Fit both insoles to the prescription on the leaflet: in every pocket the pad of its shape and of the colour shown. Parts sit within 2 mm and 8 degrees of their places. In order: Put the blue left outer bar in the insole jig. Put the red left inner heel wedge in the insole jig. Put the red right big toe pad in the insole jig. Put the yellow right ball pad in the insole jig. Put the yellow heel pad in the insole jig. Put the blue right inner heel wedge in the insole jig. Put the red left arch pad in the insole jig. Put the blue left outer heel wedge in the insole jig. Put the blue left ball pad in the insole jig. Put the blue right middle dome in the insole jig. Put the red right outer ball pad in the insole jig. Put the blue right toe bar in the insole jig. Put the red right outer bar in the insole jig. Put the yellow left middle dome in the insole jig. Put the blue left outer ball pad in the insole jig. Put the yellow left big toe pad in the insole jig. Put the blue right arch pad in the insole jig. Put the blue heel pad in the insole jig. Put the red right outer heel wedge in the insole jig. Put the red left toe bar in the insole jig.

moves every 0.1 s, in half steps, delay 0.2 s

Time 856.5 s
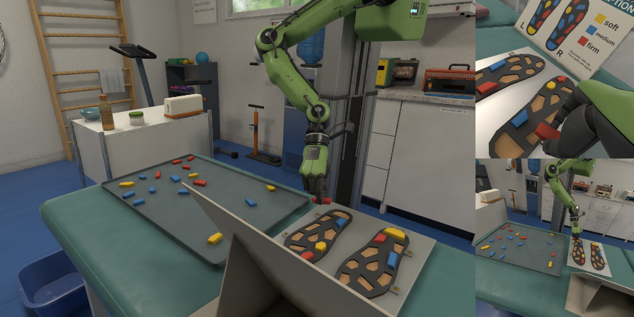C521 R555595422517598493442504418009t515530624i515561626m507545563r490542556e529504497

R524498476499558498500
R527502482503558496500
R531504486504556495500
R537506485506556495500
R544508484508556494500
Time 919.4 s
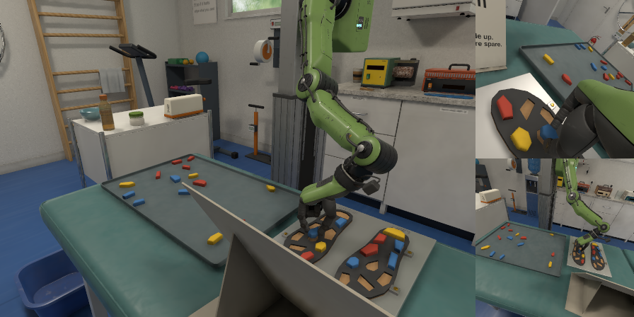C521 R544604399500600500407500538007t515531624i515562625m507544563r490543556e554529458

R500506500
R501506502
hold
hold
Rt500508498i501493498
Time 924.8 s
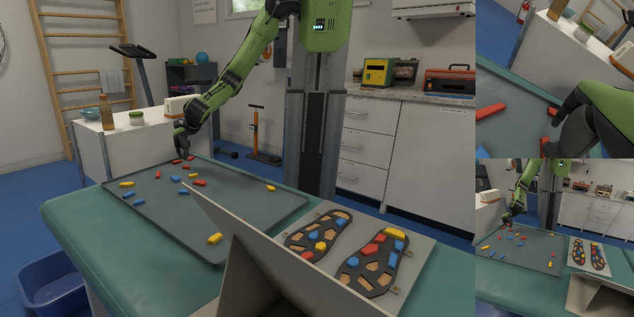C521 R444598518497600503441496581014t515527624i515568626m506543574r490540566e491536563

B499500493
hold
hold
R482524514
R465544527
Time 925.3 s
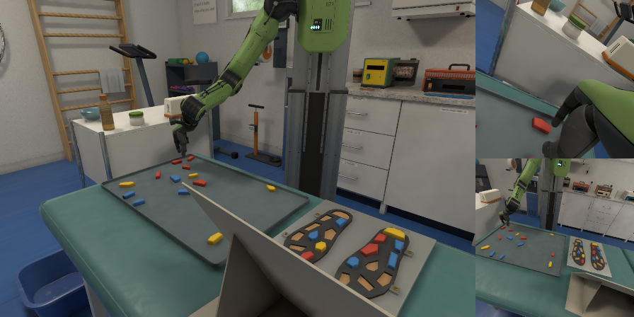C521 R442597524497600503445496583014t515527624i515568626m506543574r490540566e491536566

R472540521
R490526507
R502516499497500499500
R502508499
R503504496
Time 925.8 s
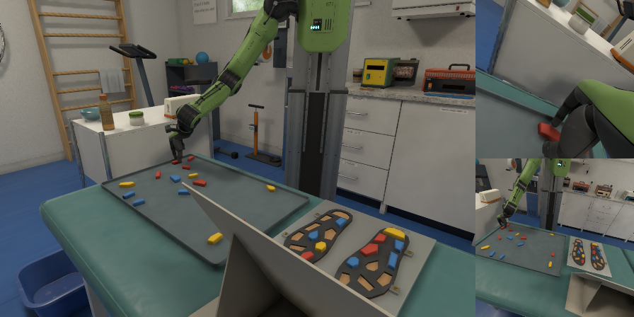C521 R437606528497600503445496583014t515527624i515568626m506543574r490540566e491536564

R504504495499500498500
R510502488i500499499
R511502483498500496500i500498499
R510502484i500497499
R508500489
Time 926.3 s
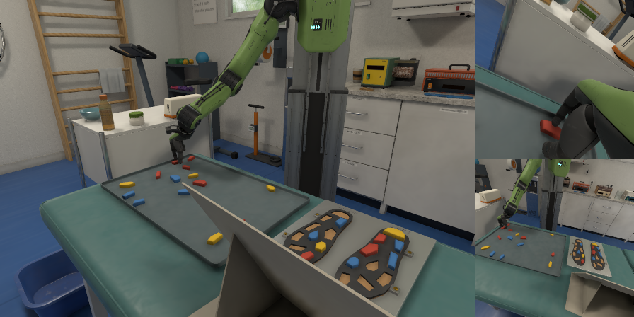C521 R438607526498600502445497584014t515527624i515569626m506543574r490540566e492537563

R504494495
R504482500501500502500i500498500
R522462500502500504500i500500501
R542448499502500504500
R531462500i500501500
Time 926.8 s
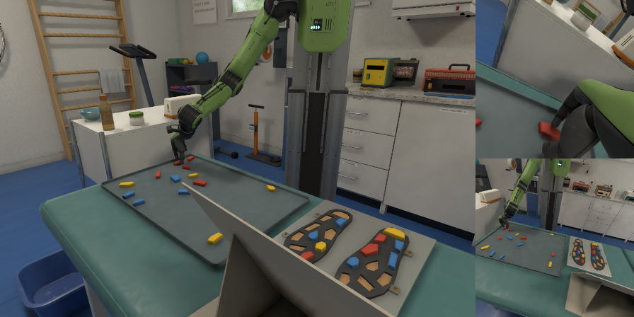C521 R440604524498600502445497584013t515527624i515566625m506543574r490540566e492537565

R512488501
hold
hold
hold
hold
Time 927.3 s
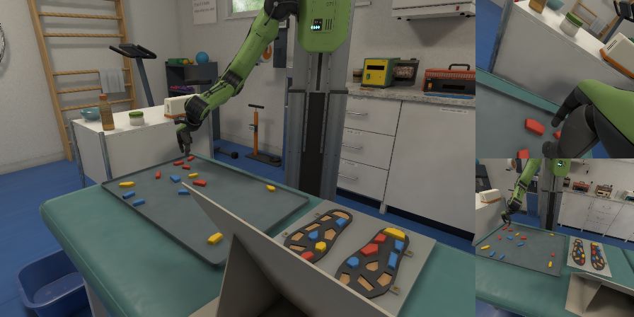C521 R445598524497600503445496583014t515527624i515567625m506543574r490540566e493537568

R477518507502498499500t500498500i500501500
R456538516502494499500
R462538513
R479528506497498499500
R493522504
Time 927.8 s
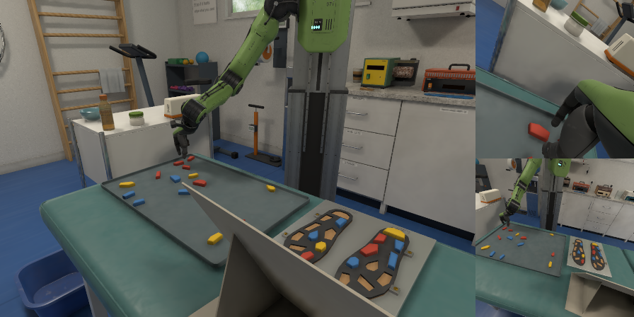C521 R440603527498600503443496582016t515525624i515568625m506543574r490540566e491537566

R497518504
R498512501
R500508500499500498500
R500504500500500500500
hold
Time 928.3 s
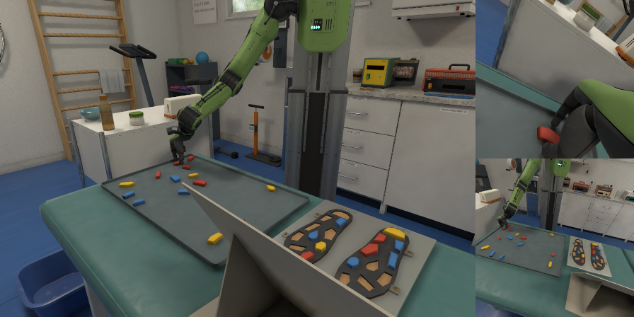C521 R438608527499600502443498582016t515525624i515568625m506543574r490540566e492537564

hold
Rt501503500i500496500
Rt501504500i500495500
Rt500504500i500495500
Rt500503501i500495500
Rt499503500i500495500
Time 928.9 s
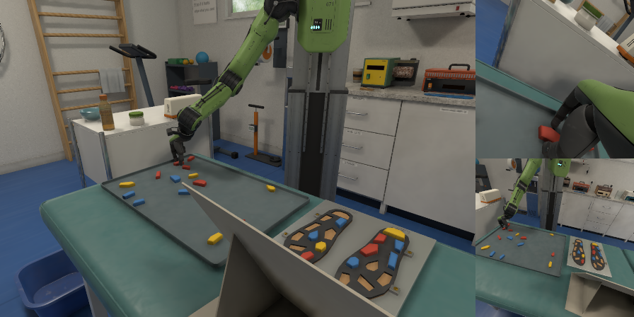C521 R438608527499600502443498582011t515528624i515564626m506543574r490540566e492537564

Rt500504500i500495500
Rt500503500i500499500
Rt501504499i501495498m500500499
Rt501508498i502491497m500500497r500501498
Rt501512497i502488496r500500497
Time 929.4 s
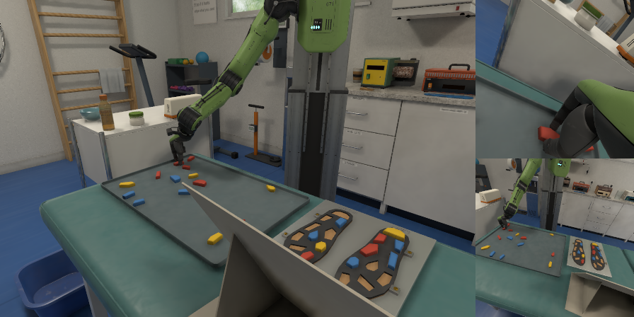C521 R438608527499600502443498582007t515530625i516560626m506543574r490540566e492537564

Rm500500497r500500497
R502496499t501512496i501489496m500500497r500500497
R502490499m500500497r500500497
R500482500501500502500m500500497r500500497
R500476496501504502500
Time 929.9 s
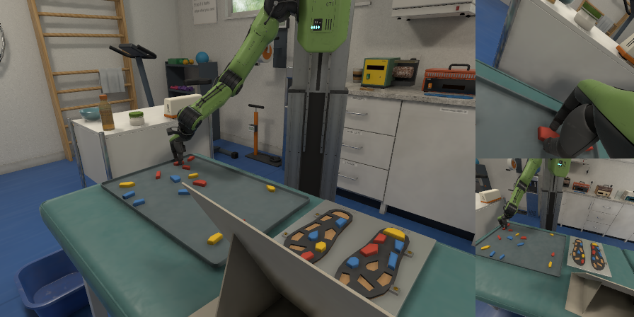C521 R438607527498600502443497582005t515531624i516559625m506544569r490540561e492537565

R497472477501520502500m500500497r500501497
R493468452500538500500
R494466440499548498500
R498464440499548498500m500500497r500501498
R501462445499546498500
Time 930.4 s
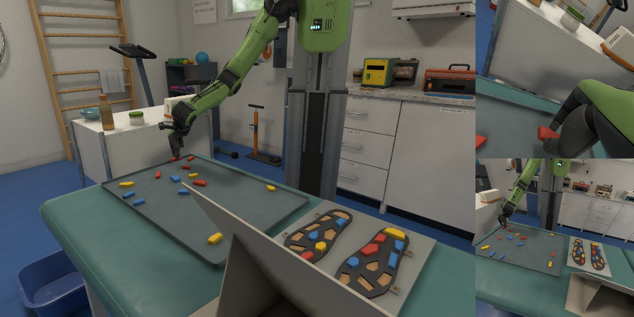C521 R437600518498600502465497594005t515531624i516559625m506544566r490541558e489534551

R502462447500544500500
R505466457500536500500m500501499r500501499
R504474469500524500500
R501486484500512500500
hold
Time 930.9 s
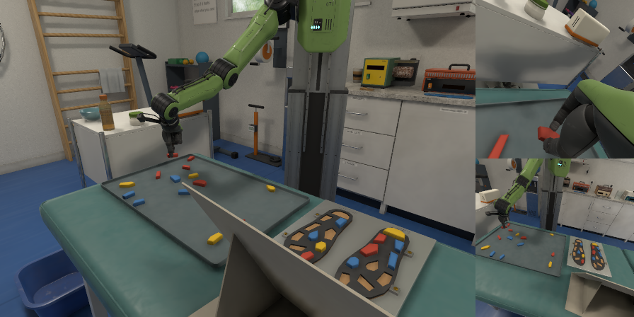C521 R437591505499600503500497600006t515531624i516559625m506545563r490543555e486523530

hold
hold
hold
R502500499 B500500502
B501500510
B503500521
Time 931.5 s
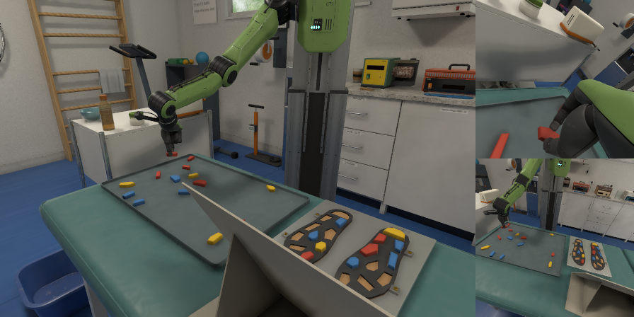C521 R437590505500600502501498600006t515531624i516559625m506545563r490543555e486522529

B505500533
R503500496 B507500544
R503500496 B508500553
B510500561
R502498499 B511501567
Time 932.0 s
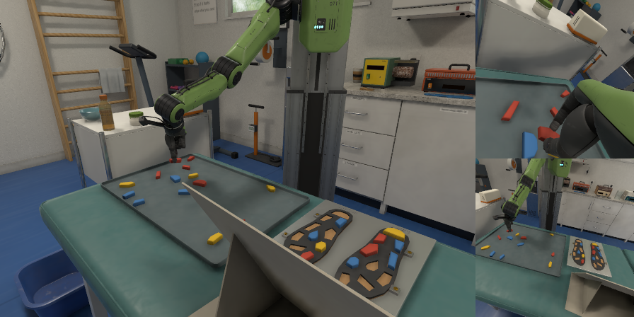C521 R447590482499600502488498599006t515531624i516559625m506545563r490543555e492522513

B511501573
B511501574
B512501576
B512501577
R502500499 B511501576
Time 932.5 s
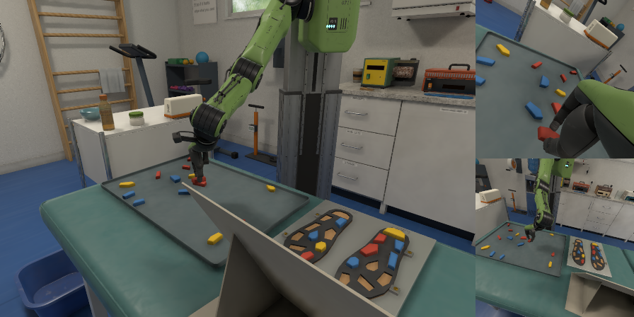C521 R476590442499600502461498592006t515531624i516559625m506545563r490543555e511522483

B511501572
B511501567
R500500500498500501500 B509501560
B508501552
R498498501 B507501543
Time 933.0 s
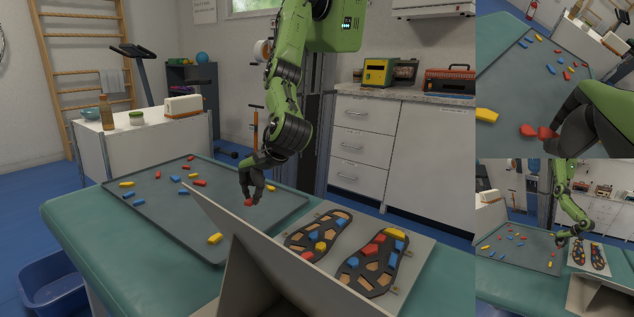C521 R514590411498600501438498578006t515531624i516559625m506545563r490543555e535523461

R498498501 B505500533
B503500523
R496500500 B502500512
R496500500
hold
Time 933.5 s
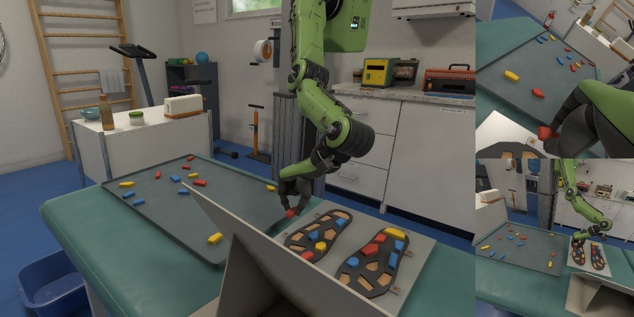C521 R531590402497600501429498571006t515531624i516559625m506545563r490543555e547523454

hold
hold
R500502500
R500512500e500512500
R501526502e500528500
R501536502e500538500
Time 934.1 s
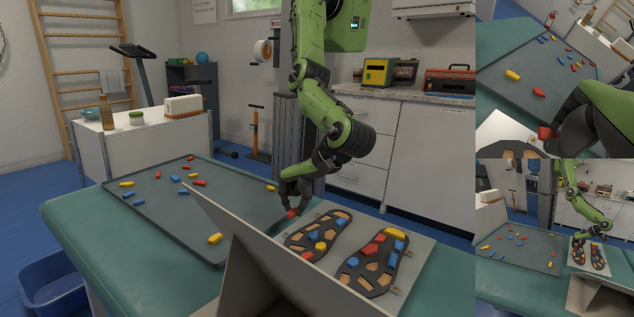C521 R531591401498600501429498571006t515531624i516559625m506545563r490543555e547523454

R500536500e500538500
R500526500e500530500
R500510500e500514500
Re500502500
hold
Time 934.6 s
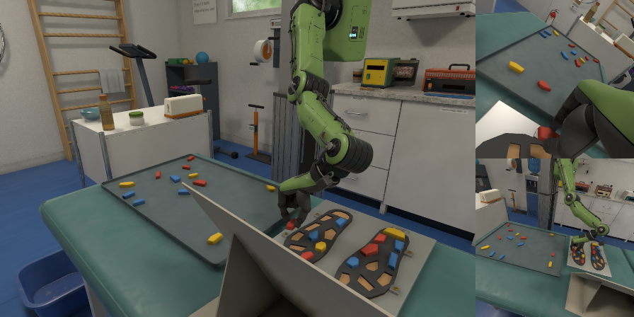C521 R531599402498600501429498571006t515531624i516559625m506545563r490543555e547531454

hold
R513514498498500496500
R522524495497500495500
R518522495
R506516499497500499500
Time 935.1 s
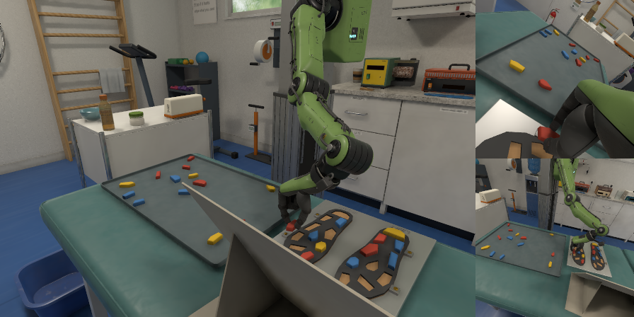C521 R532601401499600500429499571006t515531624i516559625m506545563r490543555e549530453

R500512500
R499510498499500498500
R500508500
R502506499
hold
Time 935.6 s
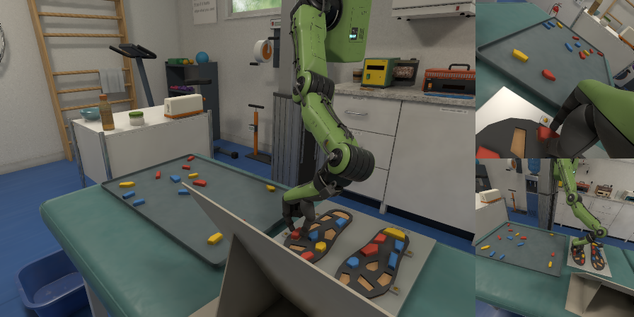C521 R534605401501600499429502571006t515531624i516559625m506545563r490543555e551530452

R500500500t501510497i501491497
Rt501507498i501493498m500500501r500500502
Rm500499502r500499503
Rt501506499i501495499m500500502r500499502
Rt500502500i500498500m500500499r500500499
